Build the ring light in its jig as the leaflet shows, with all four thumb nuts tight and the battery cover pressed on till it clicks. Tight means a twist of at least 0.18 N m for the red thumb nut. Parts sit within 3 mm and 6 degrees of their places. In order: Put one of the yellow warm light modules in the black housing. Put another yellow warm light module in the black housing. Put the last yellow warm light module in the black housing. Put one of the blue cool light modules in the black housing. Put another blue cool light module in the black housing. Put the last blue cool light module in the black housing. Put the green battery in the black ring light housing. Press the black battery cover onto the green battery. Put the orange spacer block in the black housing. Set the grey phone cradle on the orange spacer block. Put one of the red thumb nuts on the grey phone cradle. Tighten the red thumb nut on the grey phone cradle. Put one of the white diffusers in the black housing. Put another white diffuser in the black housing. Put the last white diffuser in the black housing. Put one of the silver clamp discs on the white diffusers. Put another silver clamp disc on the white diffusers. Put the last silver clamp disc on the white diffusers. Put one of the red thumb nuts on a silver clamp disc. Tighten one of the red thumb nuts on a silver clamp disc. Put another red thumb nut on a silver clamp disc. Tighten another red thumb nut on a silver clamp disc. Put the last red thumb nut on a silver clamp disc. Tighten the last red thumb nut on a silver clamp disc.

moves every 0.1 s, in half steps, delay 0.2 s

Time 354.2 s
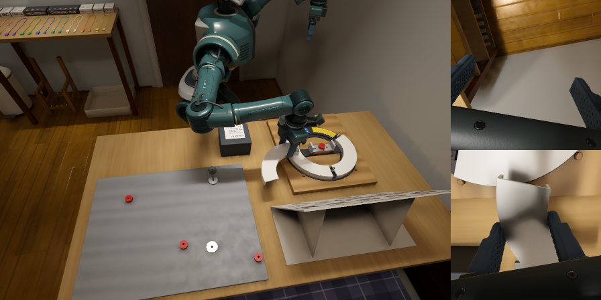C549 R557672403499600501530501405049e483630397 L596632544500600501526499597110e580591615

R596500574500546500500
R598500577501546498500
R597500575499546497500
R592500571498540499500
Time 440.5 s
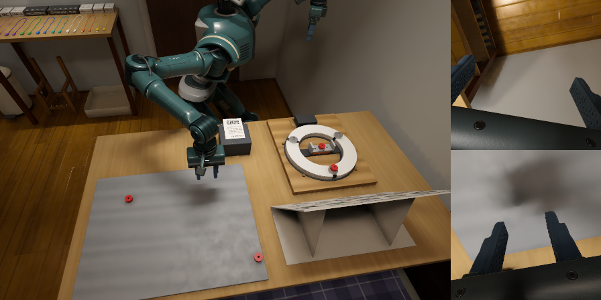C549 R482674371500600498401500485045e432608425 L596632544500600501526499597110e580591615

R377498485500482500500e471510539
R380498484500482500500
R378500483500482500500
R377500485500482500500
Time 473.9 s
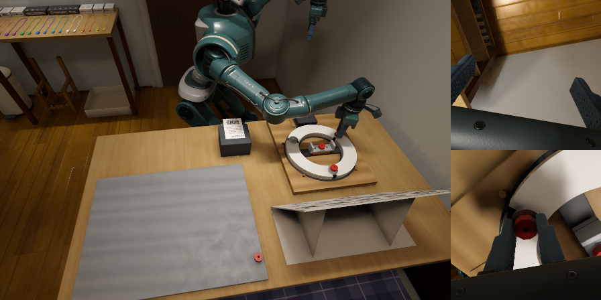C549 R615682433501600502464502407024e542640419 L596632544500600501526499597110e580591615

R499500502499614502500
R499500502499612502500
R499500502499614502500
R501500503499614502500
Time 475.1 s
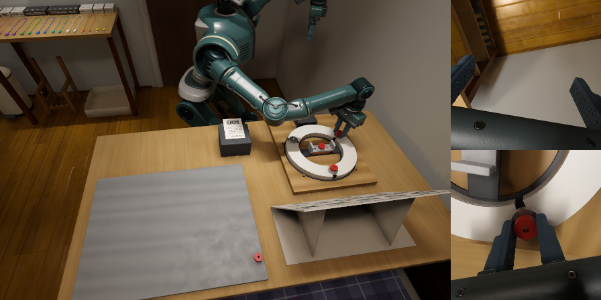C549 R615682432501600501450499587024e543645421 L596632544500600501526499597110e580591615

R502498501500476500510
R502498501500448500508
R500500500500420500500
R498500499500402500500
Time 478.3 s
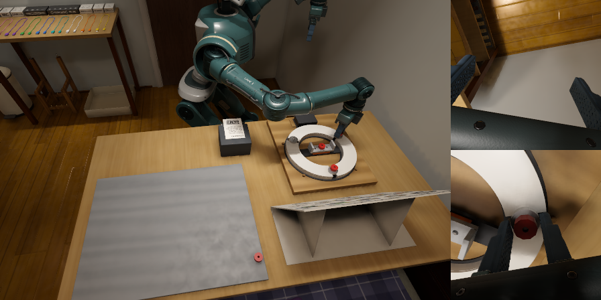C549 R615682433501600501567499574032e541635418 L596632544500600501526499597110e580592615

hold
R500500500
hold
hold
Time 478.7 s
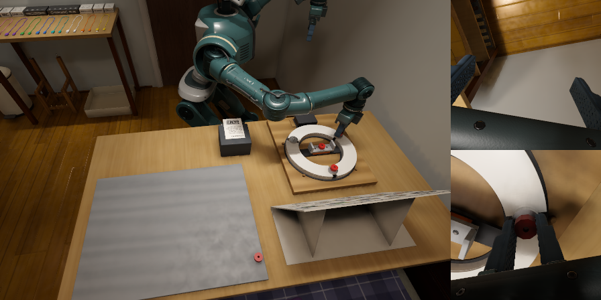C549 R615682433501600501567499574023e541635418 L596632544500600501526499597110e580591615

R500502500500512500500
R500502500500532500500
R500502500500558500500
R500502500500582500500
R500502500500596500500
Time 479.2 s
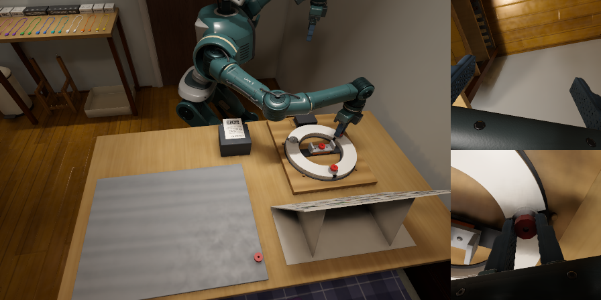C549 R615682433501600501579499561023e541635418 L596632544500600501526499597110e580591615

R500502500500600500500
R500500500500600500500
R500500500500602500500
R500500500500600500500e501512503
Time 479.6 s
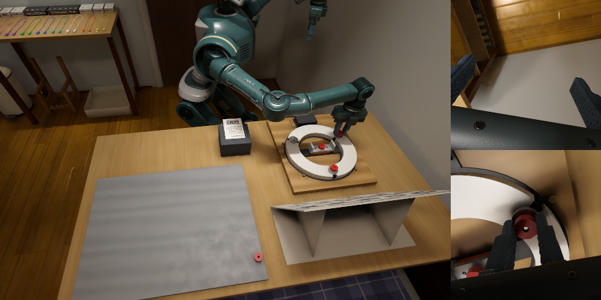C549 R615682433500600501600500493023e542636418 L596632544500600501526499597110e580592615

R500500500500600500500
R500500500500600500500
R500500500500602500500
R500500500500602500500
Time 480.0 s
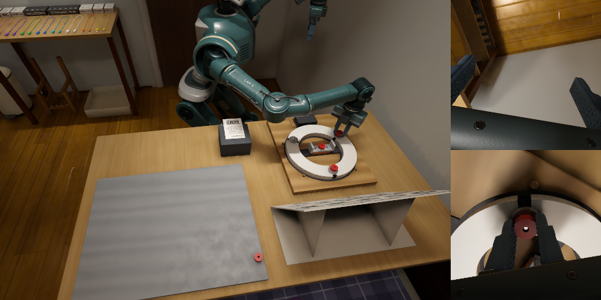C549 R615682433500600502567501426023e542638418 L596632544500600501526499597110e580592615

R500500500500602500500
R500500500500600500500
R500500500499602502500
R500500500499600502500
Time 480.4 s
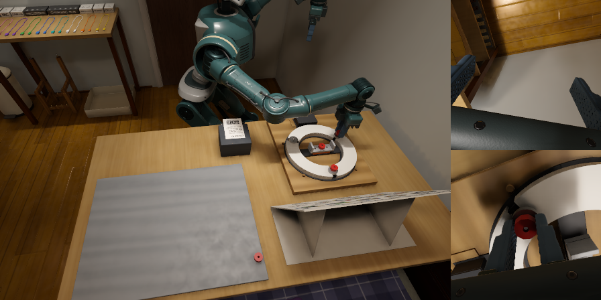C549 R615682433501600502496502400023e542639419 L596632544500600501526499597110e580592615

R500500500498602499500
R500500500498602499500
R500500500500602500500
R500500500499588502500
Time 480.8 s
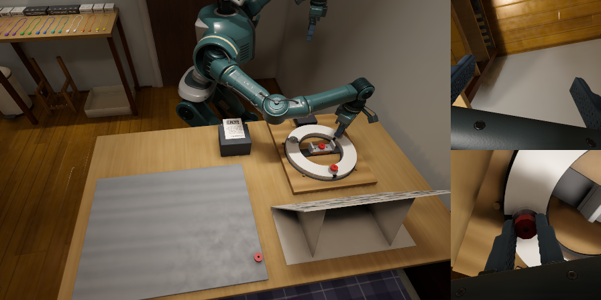C549 R615682433501600502427502431023e542640419 L596632544500600501526499597110e580592615

R500500500499560502500
R500500500500540500500
R500500500500494500500
hold
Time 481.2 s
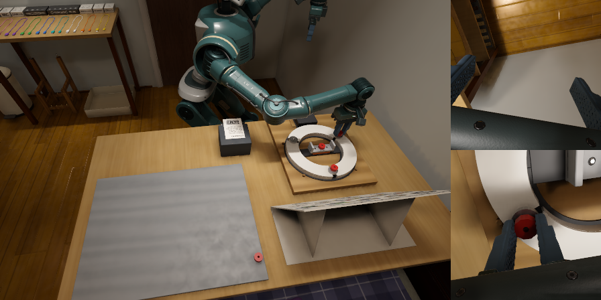C549 R615682433501600502402501480023e542641420 L596632544500600501526499597110e580592615

hold
hold
hold
R500500500500506500500
R500500500500514500500
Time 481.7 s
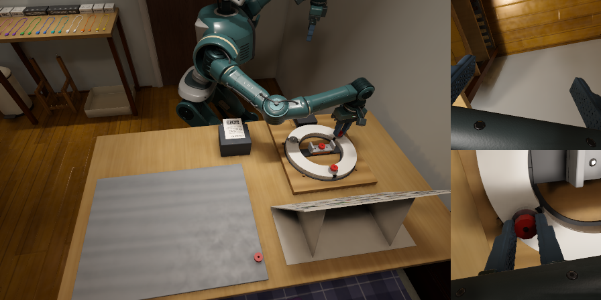C549 R615682433501600502403501475023e542641419 L596632544500600501526499597110e580592615

R500500500500516500500
R500500500500514500500
R500500500500510500500
hold
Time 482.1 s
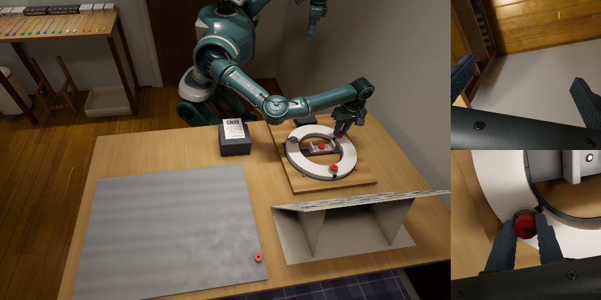C549 R615682433501600502402501482023e542641420 L596632544500600501526499597110e580592615

hold
R500500500500502500522
hold
hold
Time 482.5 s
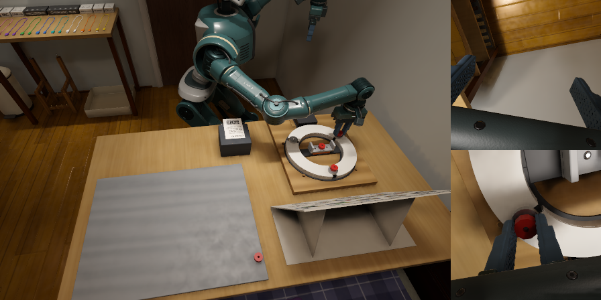C549 R615682433501600502401501485023e542641420 L596632544500600501526499597110e580592615

hold
hold
hold
hold
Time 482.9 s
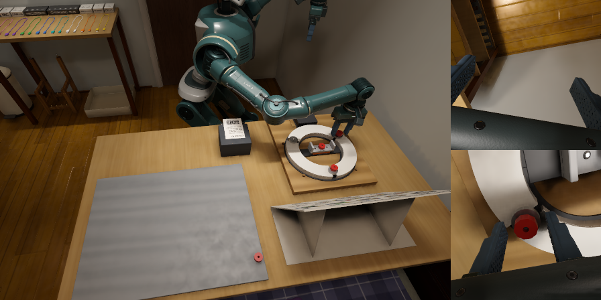C549 R615682433501600502401501485045e542641420 L596632544500600501526499597110e580592615

hold
R500494500
R500484500
R500472500
R498462499498500499500
R484468492497498501500
R461484483496496500500e465486466
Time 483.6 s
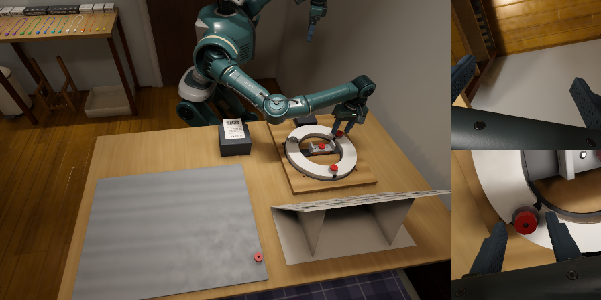C549 R615678432501600502401501485045e542640419 L596632544500600501526499597110e580592615

R435494472494494499500e438480445
R409498460493492500500e415482435
R393502452493490500500e398492437
R387500446491490499500
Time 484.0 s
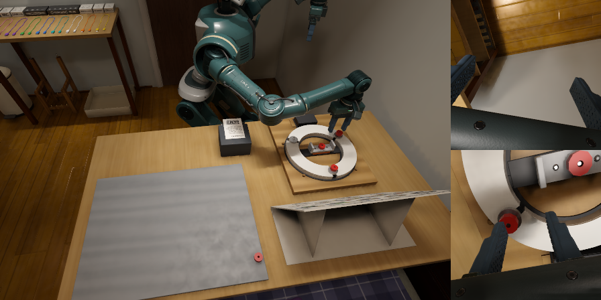C549 R607674429502600498402501482045e535636412 L596632544500600501526499597110e580591615

R385500443489490498500
R386500441491488499500
R388500437491488499500
R392500435491488499500
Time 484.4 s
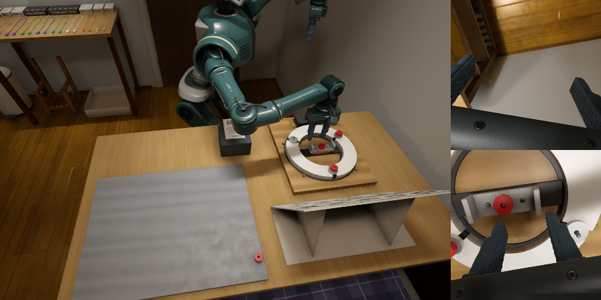C549 R583674417504599490403501475045e511635400 L596632544500600501526499597110e580592615

R394500432489490498500
R397498427490490496500
R402498423492488497500
R403498418490488496500
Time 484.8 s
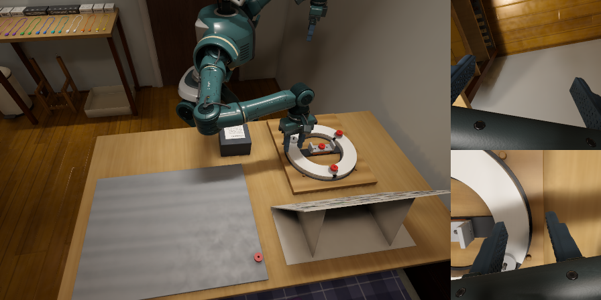C549 R559674402507598483406501467045e482630397 L596632544500600501526499597110e580592615

R409500415490490496500
R415500409490490496500
R424500403490490496500
R431500396490490496500
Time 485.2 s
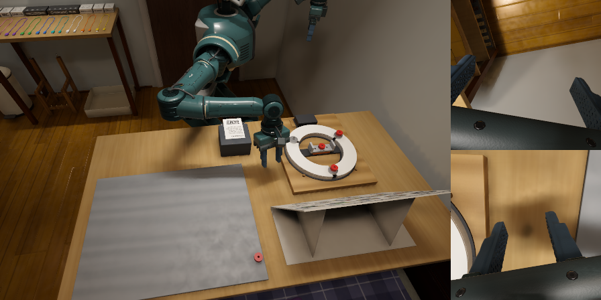C549 R538673384512596476409501459045e456621404 L596632544500600501526499597110e580592615

R442500389490488496500e472496518
R454498384492488495500e493508503
R470498378492488495500e515514488
R487500377490488496500e537518474
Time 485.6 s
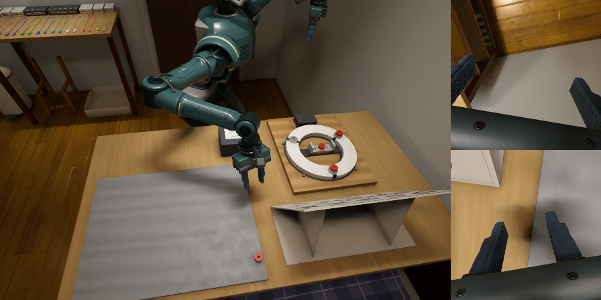C549 R523673361517594470413501451045e446617410 L596632544500600501526499597110e580592615

R505500378492490495500e558524463
R519498378492490495500
R531504390490492494500
R535514409492494495500
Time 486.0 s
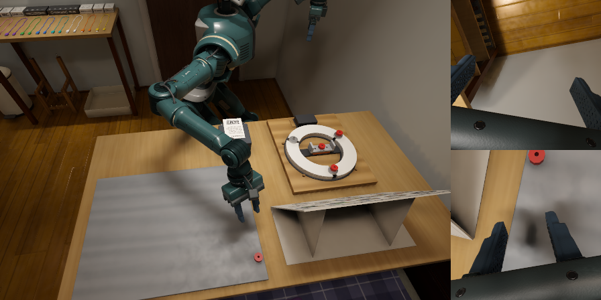C549 R519673333524591467417501444045e453621405 L596632544500600501526499597110e580591616

R531520435492496497500
R521520466
R511514486
hold
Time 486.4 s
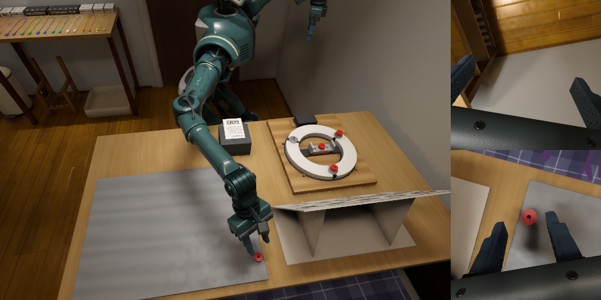C549 R525675313529588463420501440045e471627398 L596632544500600501526499597110e580591615

hold
hold
hold
R502508501501500498494
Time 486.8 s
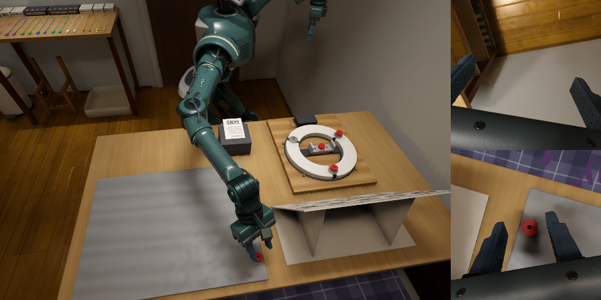C549 R526677311529588462420500440045e474628398 L596632544500600501526499597110e580591615

R502516501501498498500
R502530501500492500500
R501542503500488500500
R499548502
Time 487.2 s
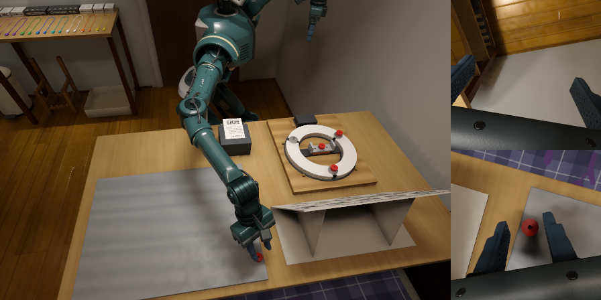C549 R526680311530588463421501439039e474628398 L596632544500600501526499597110e580591615

R500546500500496500500
R503532499
R502518501
R500508500
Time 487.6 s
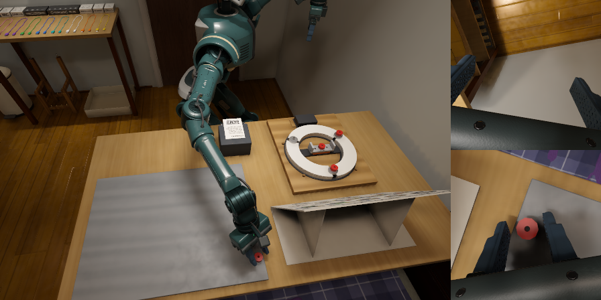C549 R526690311532588464424501435039e476630397 L596632544500600501526499597110e580591615

hold
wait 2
R500500500500500500461
hold
hold
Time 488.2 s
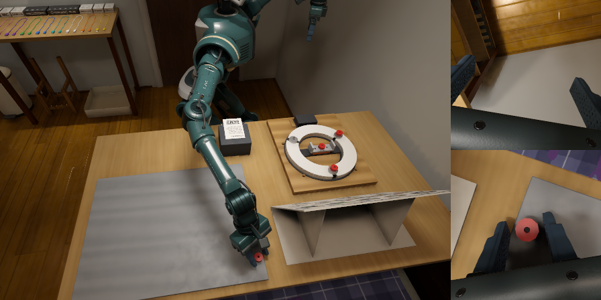C549 R527691311532588464424501435039e476630397 L596632544500600501526499597110e580591615

hold
hold
hold
hold
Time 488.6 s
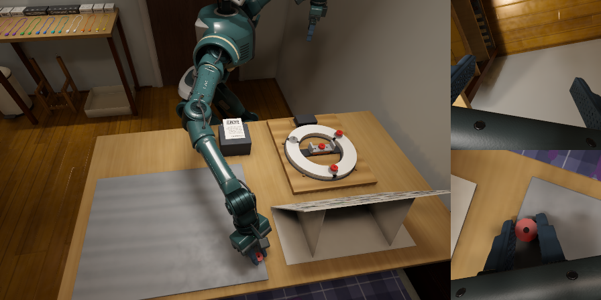C549 R527691311532588464424501435024e476630397 L596632544500600501526499597110e580591615

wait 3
R499496502
R499488502
R499468502
R499444502
R497432517
R493430538501498498500
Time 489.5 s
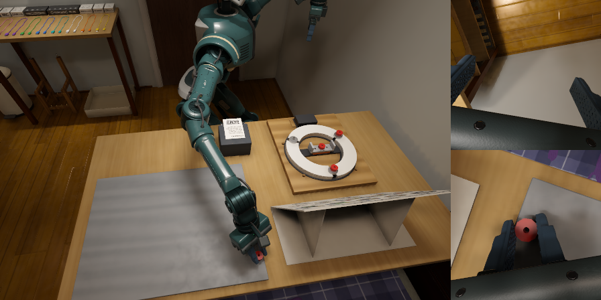C549 R526688311532588464424501434024e475629398 L596632544500600501526499597110e580591615

R490444562501494498500
R489468590500492500500e412474532
R492488611500492500500
R499498619503490499500
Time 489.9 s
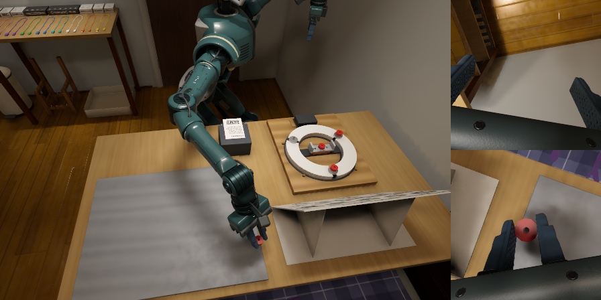C549 R525673319533588465426501433024e464624401 L596632544500600501526499597110e580591615

R507504622504490500500
R517504621503490499500e453480534
R525502622503490499500e464490527
R532502619502490501500e477494518
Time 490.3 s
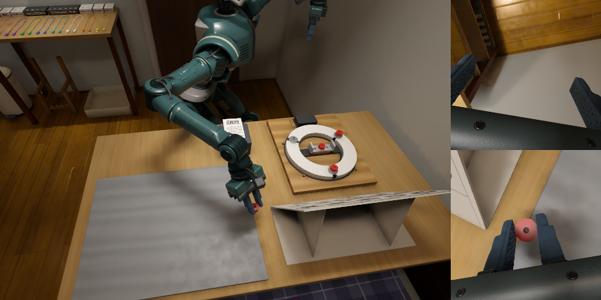C549 R524671345535588467430501428024e446618410 L596632544500600501526499597110e580592615

R541502615502490501500
R549502615503490499500
R554502609503490499500
R561500606500490500500
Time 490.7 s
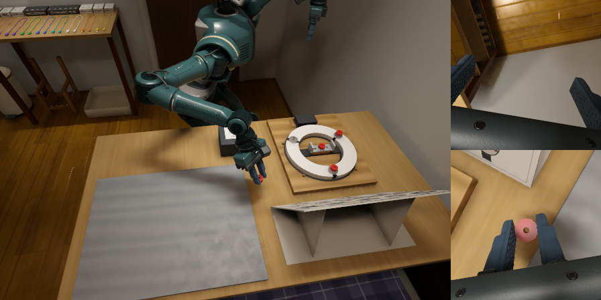C549 R531671371537588470436501423024e440616414 L596632544500600501526499597110e580591615

R566500602500490500500
R569500597500492500500
R573500595500492500500
R578500594500490500500
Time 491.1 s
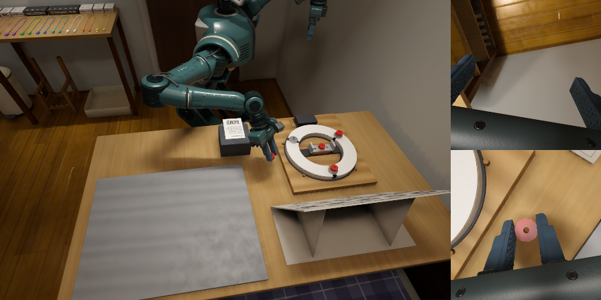C549 R544671395539588473442501419024e447616409 L596632544500600501526499597110e580591615

R578500584500492500500
R572500573500494500500
R557500556
R536502537501498498500
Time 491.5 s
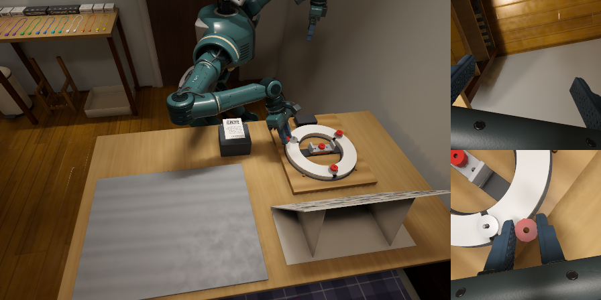C549 R560671415541588475447501415024e469625399 L596632544500600501526499597110e580591615

R519506519
R506512506
R502512501
hold
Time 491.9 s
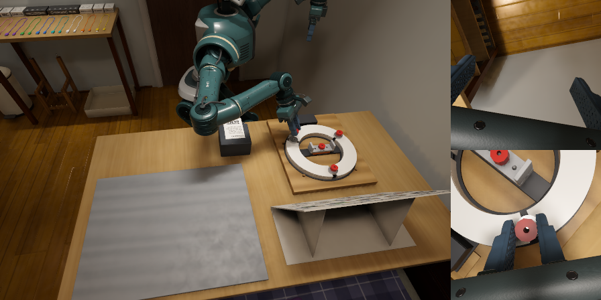C549 R569672425542588476448502414024e483632397 L596632544500600501526499597110e580591615

hold
hold
R498502499
R499508497
R501510498499500502500
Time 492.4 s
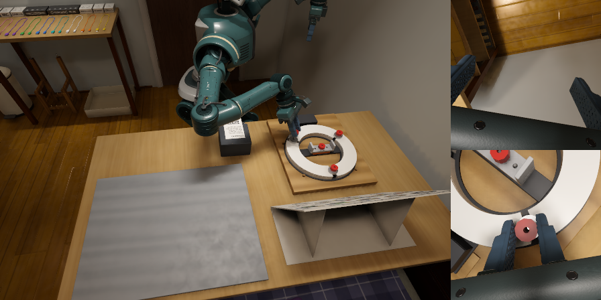C549 R569674425542588477448502414024e484632397 L596632544500600501526499597110e580591615

R501512498
R500512500
R500512500
R500510500
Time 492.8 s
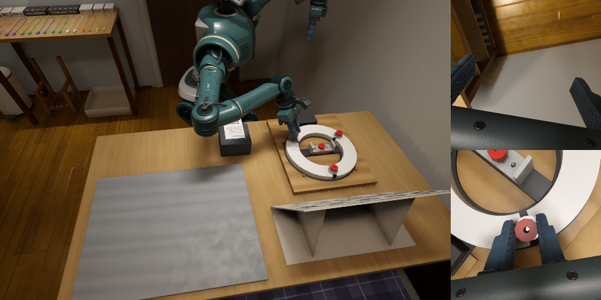C549 R569676424541588476448501414024e484632397 L596632544500600501526499597110e580591615

R500510500
R500512500
R498516499
R500510500
